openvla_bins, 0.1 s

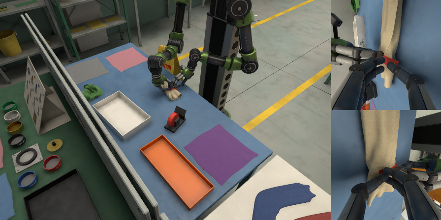R 26 -146 1399, 58 38 72, 62 -78 -9, 0, tips 0 -2 143, 12 3 146, -12 3 146. L 69 -166 1411, -69 71 10, 49 37 79, 3, tips 0 11 145, 12 -10 147, -12 -10 147. Base. Camera 944, -3 -69 -72

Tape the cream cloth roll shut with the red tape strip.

128 128 128 128 128 128 0 128 128 128 128 128 128 128 128 128 128 129 129 129 129 127 16 128 128 128 128 128 128 128 128 128 128 128 128
